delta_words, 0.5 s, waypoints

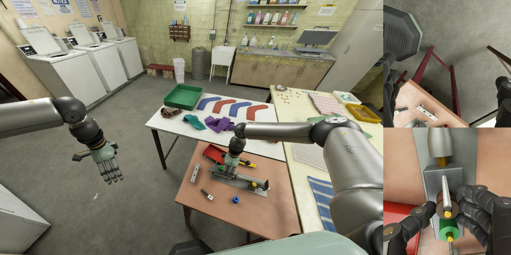R 222 722 393, -2 100 -6, -33 -6 -94, 26, tips 0 -23 145, 23 21 147, 0 21 147, -23 19 147. L -350 523 307, 0 100 1, -41 -1 91, 126, tips 0 76 145, 23 -74 147, 0 -74 147, -23 -74 147. Base. Camera 1655, 0 69 73, 100 0 0

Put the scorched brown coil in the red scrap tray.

R up 29 away 1 close 16t500504499i500498500m500496498r500498500 L right 0 B500500500
